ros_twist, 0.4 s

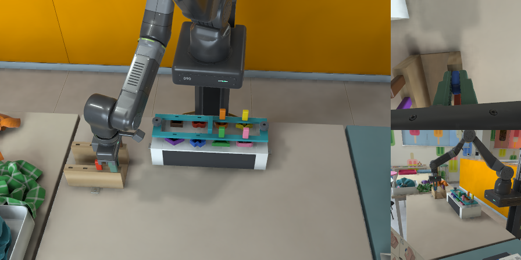R 633 -222 99, 0 0 -100, 100 6 0, 11. Base. Camera 1396 104 1125, -67 -8 -74, -11 99 0

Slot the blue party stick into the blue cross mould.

twist: {linear: {x: 0.000, y: 0.001, z: 0.031}, angular: {x: 0.00, y: 0.00, z: 0.00}}
gripper: {position: 0.007}
cmd_vel: {linear: {x: 0.000, y: 0.000}, angular: {z: 0.000}}
